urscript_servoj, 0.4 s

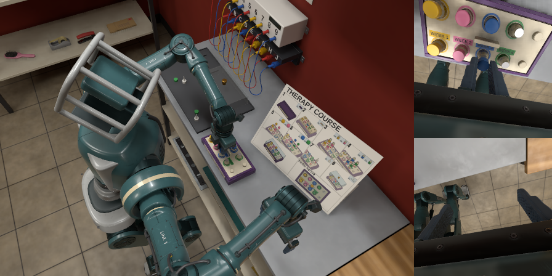R joints 18 117 -8 109 119 -92 14, 321 -452 1048, 0 0 -100, 0 -100 0, 110. L joints 106 5 -106 99 -76 74 -89, 369 -54 885, 0 0 -100, 2 -100 0, 19. Torso joints 320. Base. Camera 20 -622 1937, 25 50 -83, 89 -45 0
servoj([0.3141, 2.0483, -0.1318, 1.9048, 2.0684, -1.6120, 0.2366]) # right
rq_move(0) # right
servoj([1.8456, 0.0791, -1.8530, 1.7235, -1.3246, 1.2832, -1.5508]) # left
rq_move(211) # left
set_torso([0.320])
set_base([0.000, 0.000, 0.0000])

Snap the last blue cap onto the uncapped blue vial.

servoj([0.3128, 2.0479, -0.1310, 1.9042, 2.0683, -1.6119, 0.2365]) # right
servoj([1.8154, 0.0715, -1.8798, 1.7213, -1.3585, 1.2562, -1.5419]) # left
rq_move(234) # left
set_base([0.000, 0.000, 0.0001])
